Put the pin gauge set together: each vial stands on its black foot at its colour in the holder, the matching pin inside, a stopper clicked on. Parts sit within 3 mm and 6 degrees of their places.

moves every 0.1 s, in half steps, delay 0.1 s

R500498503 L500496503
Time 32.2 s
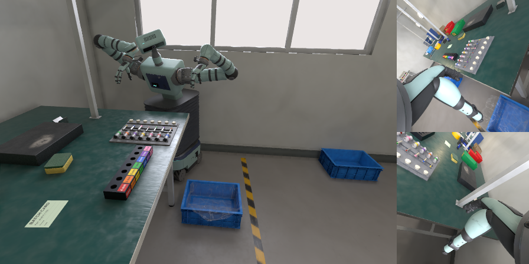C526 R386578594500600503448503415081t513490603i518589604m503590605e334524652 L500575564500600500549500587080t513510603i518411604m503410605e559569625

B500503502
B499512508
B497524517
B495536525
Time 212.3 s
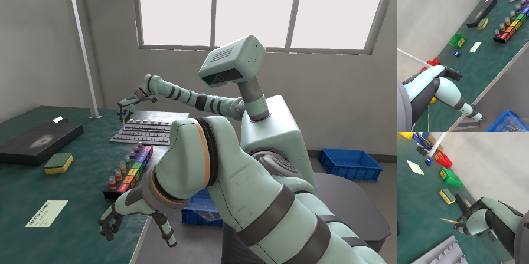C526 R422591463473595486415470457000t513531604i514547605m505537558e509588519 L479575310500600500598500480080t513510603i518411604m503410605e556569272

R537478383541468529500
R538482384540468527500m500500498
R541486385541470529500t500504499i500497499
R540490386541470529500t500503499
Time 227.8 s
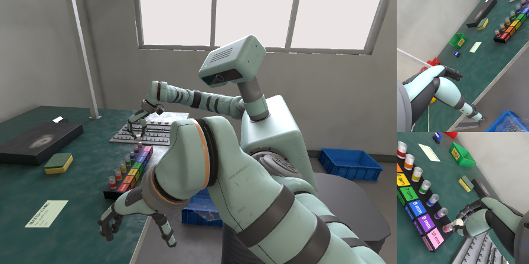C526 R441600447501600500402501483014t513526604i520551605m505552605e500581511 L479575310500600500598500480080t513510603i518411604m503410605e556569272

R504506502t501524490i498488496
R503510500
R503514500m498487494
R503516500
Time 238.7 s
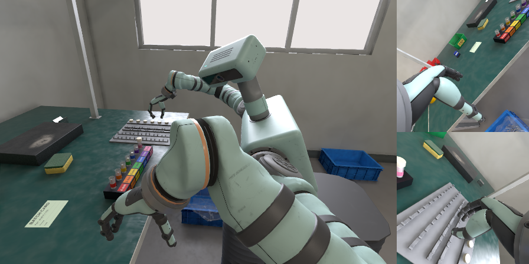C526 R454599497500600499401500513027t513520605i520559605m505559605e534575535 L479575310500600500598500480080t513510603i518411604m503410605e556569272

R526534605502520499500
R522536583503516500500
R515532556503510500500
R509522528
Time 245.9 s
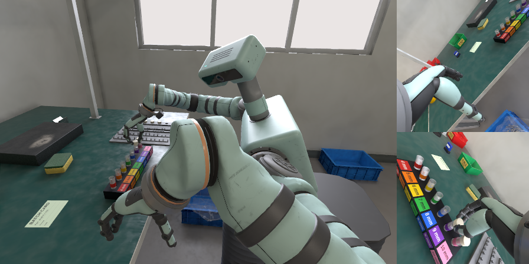C526 R441602437501600500404500473012t512528604i520552605m505553605e496583505 L479575310500600500598500480080t513510603i518411604m503410605e556569272

R503516500i498486494m499486493
R503520500
R501528502
R500526503t504528487m500487495
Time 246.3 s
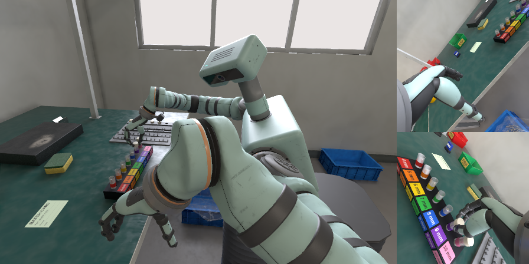C526 R441604436500600499404499473012t512527604i521551605m505552604e496585505 L480575309500600500598500480080t513510603i518411604m503410605e556569272

hold
R501500502
R504486502
R504482502i496489496m499486493
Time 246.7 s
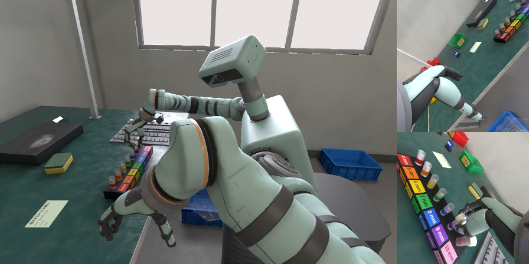C526 R441606437501600499404500473009t511530604i521550604m505552605e497587506 L479575310500600500598500480080t513510603i518411604m503410605e556569272

R504482502
R504488502
Rt505524488i498486494
hold
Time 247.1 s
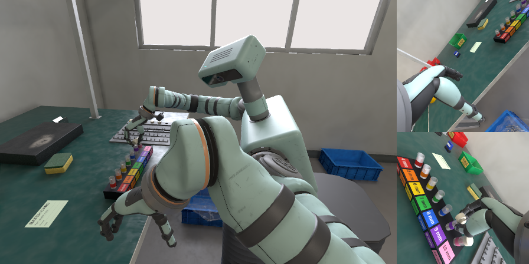C526 R441604437501600500404500473009t512530604i519552605m504552605e496585506 L479575310500600500598500480080t513510603i518411604m503410605e556569272

hold
hold
R503490500t503522490i496489496m501488494
R503484500t502518493i497491497m501490495
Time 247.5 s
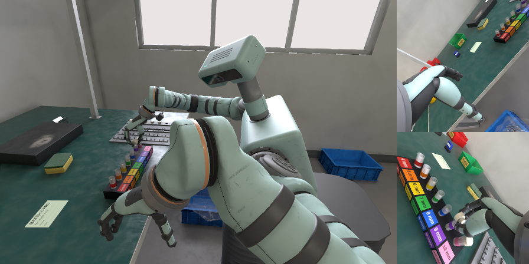C526 R441604437501600500404500473008t513531603i522551605m504552605e496585506 L479575310500600500598500480080t513510603i518411604m503410605e556569272

Rt502516494i497492497m500491496
Rt502514495i498492497m500491496
Rt502513495m500492496
Rt501512496
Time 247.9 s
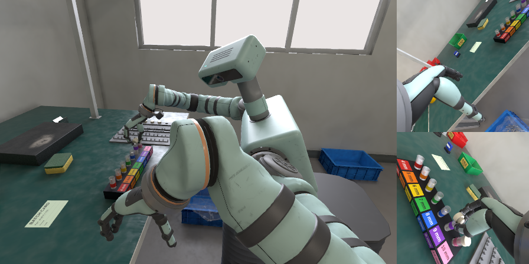C526 R441602437501600500404500473010t513530604i521552605m505552605e496583505 L479575310500600500598500480080t513510603i518411604m503410605e556569272

Rt501512496i498493498m500493497
Rt501512496
Ri499494498
Rt501512496i499494498
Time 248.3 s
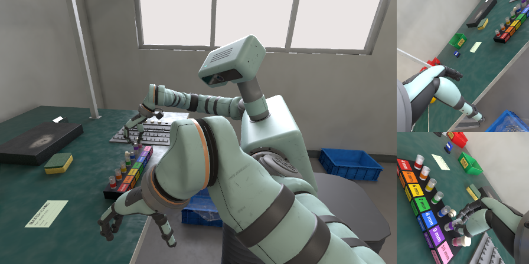C526 R441602437501600500404500473010t513529604i520551605m505551604e496583505 L479575310500600500598500480080t513510603i518411604m503410605e556569272

hold
R501504502t501511496m500494497
R503514500
R503516500
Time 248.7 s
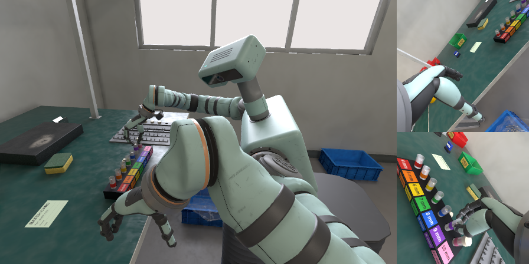C526 R441603437501600500404501473010t513529604i521551605m505551604e496584505 L479575310500600500598500480080t513510603i518411604m503410605e556569272

R501510502
R502504503
hold
hold
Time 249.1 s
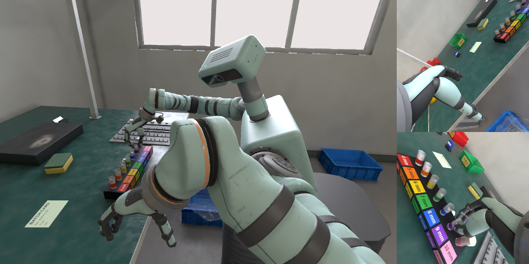C526 R441606437501600500404501473010t513529604i521551605m505551604e497586506 L479575310500600500598500480080t513510603i518411604m503410605e556569272

Rt500509497i499496499m500495498
Rt500504499i499498500m500498499
Rt500499500i500501500m500501500
R503496500t500499500m500501500
R503490500t500498500i500502500m500502500
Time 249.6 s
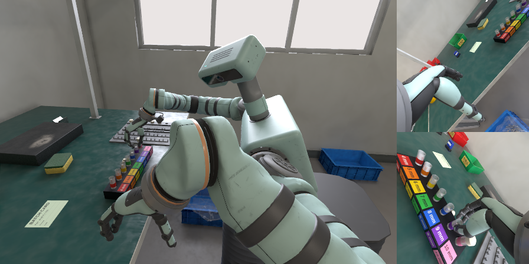C526 R441606437501600500404501473012t513528604i521552605m505552604e497586506 L479575310500600500598500480080t513510603i518411604m503410605e556569272

R503484500t500498500i500502500m500502500
R503486500t500495500i500505500m500505500
R503490500t500494500
R501492502i500504500
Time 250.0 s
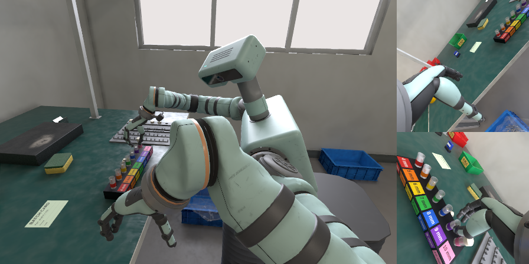C526 R441604437501600500404500473017t512525604i521555605m505555604e496585506 L479575310500600500598500480080t513510603i518411604m503410605e556569272

hold
Ri499501500m500501500
Ri499501500
Rt500503500i499498500m500499500
Rt500505500i500492500m500493500
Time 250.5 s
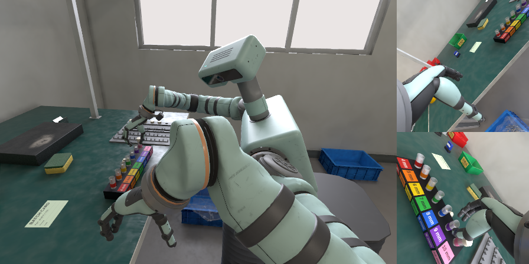C526 R441603437501600500404501473026t512520604i520559605m505559604e496584505 L479575310500600500598500480080t513510603i518411604m503410605e556569272

Ri500490500m500491500
Rt500504500i500496500m500496500
Rt500503500i500496500m500496500
Rt500503500
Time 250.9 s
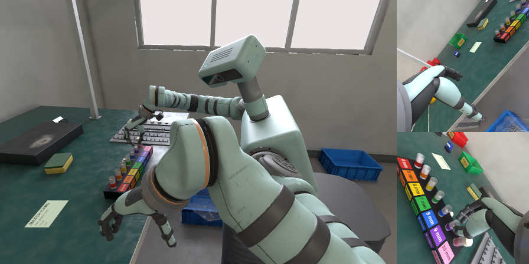C526 R441603437501600500404501473013t513525604i520551605m505552605e496584505 L479575310500600500598500480080t513510603i518411604m503410605e556569272

Rt500503500i500498500
Rt500501500m500500501
Rt501505498i499497499m500498499
Rt500501500i500499500m500501500
Rt500505499i500498499m500498499
R503498500t501509497i499496498m500496498
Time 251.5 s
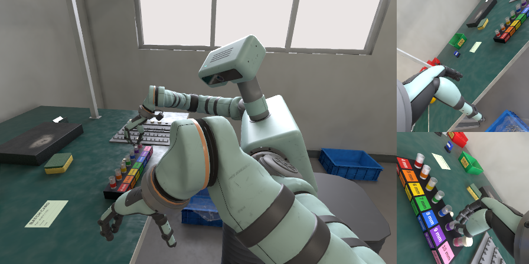C526 R441603437501600500404501473006t513530604i520547605m505549605e496584505 L479575310500600500598500480080t513510603i518411604m503410605e556569272

R503502500t502520492i498491496m499490496
R503508500t500500501i500501500m500500501
R503516500t500500501i500500501m500501501
R501522502t500492503i501505502m501505502
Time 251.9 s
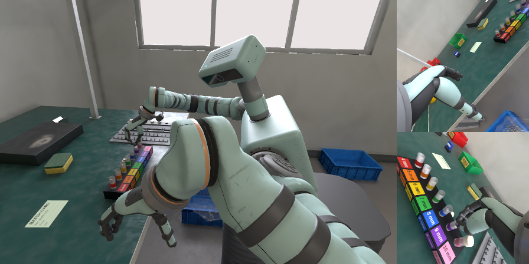C526 R441604436500600499404500473000t513537602i519544603m505544603e496585505 L479575310500600500598500480080t513510603i518411604m503410605e556569272

R501524502500500497500t500492503i502506503m501506503
R502522503t500492502i502508503
R502512503t500491503m501507504
R501504502t500490503i502510504m501508504
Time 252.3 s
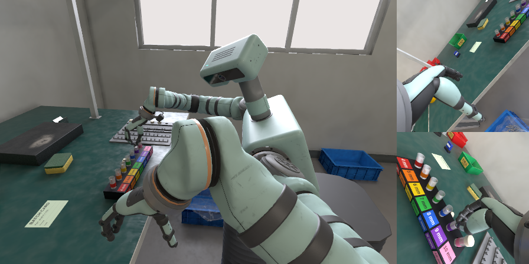C526 R441604436500600499404500473000t513536603i519544603m505545603e496585505 L480575310500600500598500480080t513510603i518411604m503410605e556569272

R501498502t500488503i502511504m501509504
R504496502t501489502i502510503
R504496502i500501500m500506503
Rt500501500i499496499
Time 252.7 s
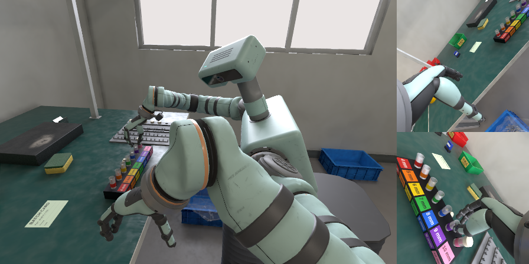C526 R441603437501600499404501473014t513526605i521554607m506550605e496584505 L479575310500600500598500480080t513510603i518411604m503410605e556569272

Rt500504500
Rt500505499i499497499
R503498500i500498499m500502501
R503492500m500501500
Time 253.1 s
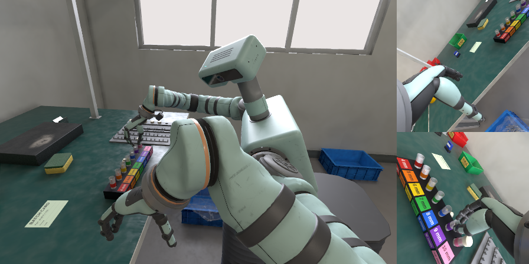C526 R441603437501600500404501473010t513529605i520550606m505552607e496584505 L479575310500600500598500480080t513510603i518411604m503410605e556569272

R503488500
R502488503m500498499
Rm500497499
Rm500497499
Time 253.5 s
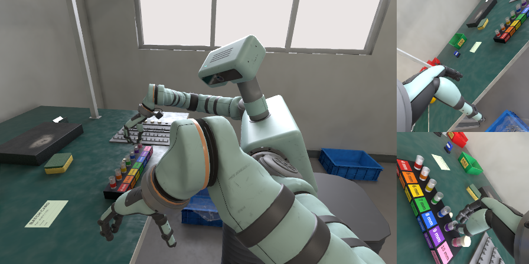C526 R441602437501600500404501473008t513530604i520549605m505552606e496583505 L479575310500600500598500480080t513510603i518411604m503410605e556569272

R503498500
hold
hold
R503498500
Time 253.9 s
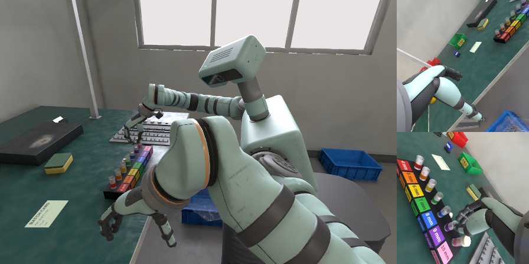C526 R441602437501600500404501473007t513530604i520549605m505549606e496583505 L479575310500600500598500480080t513510603i518411604m503410605e556569272

hold
hold
R501492502
R501488502
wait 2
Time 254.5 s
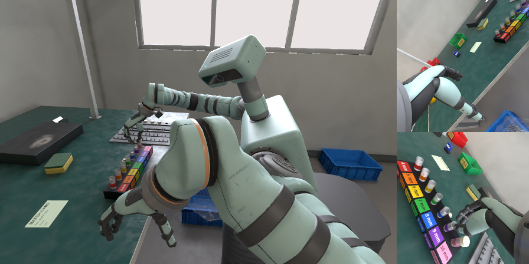C526 R441601437501600500404501473007t513530604i520549605m505549606e496582505 L479575310500600500598500480080t513510603i518411604m503410605e556569272

hold
Rt500499501i500502501m500499499
R503496500t499490502i499512503m499494495
Rt499477502i497526502m499486479
Rt500466500i495533499m499486465
Rt501468497i496529496m501494465
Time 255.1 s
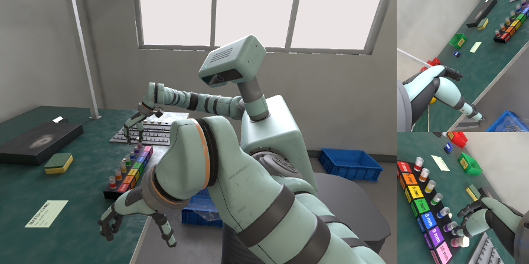C526 R441600436501600500404501473024t512516607i519566608m504539593e496582505 L479575310500600500598500480080t513510603i518411604m503410605e556569272

Rt501479496i495517496m501500479
hold
Rm500501497
hold
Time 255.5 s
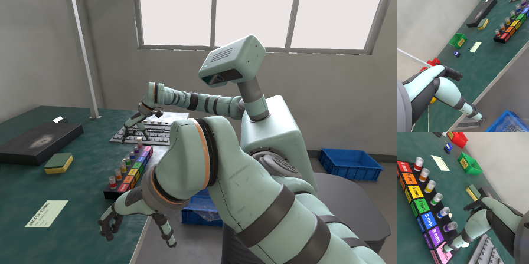C526 R441601436501600500404501473059t513490603i513588604m505536565e496582505 L479575310500600500598500480080t513510603i518411604m503410605e556569272

R498496501496496498500t499510501i499494501m500501498
R493494500492490496500t500516501i500489501e499520496
R488494501488484491500t500516501i500489501
R484494502483478488500t500513500i500488500
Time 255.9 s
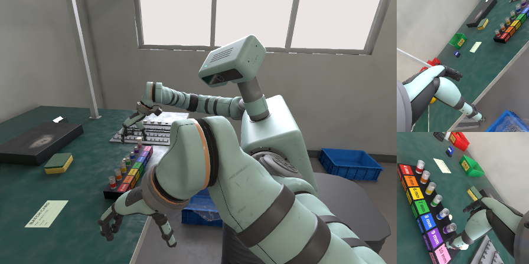C526 R440600436504600496405502468045t513501604i513580605m505537562e496583505 L479575310500600500598500480080t513510603i518411604m503410605e556569272

R482492499480476487500t500513500i500488500
R482494499480474487500t500513500i500488500
R480496500480474487500t500505500i500488500
R482498499480474487500t500502500i500495500
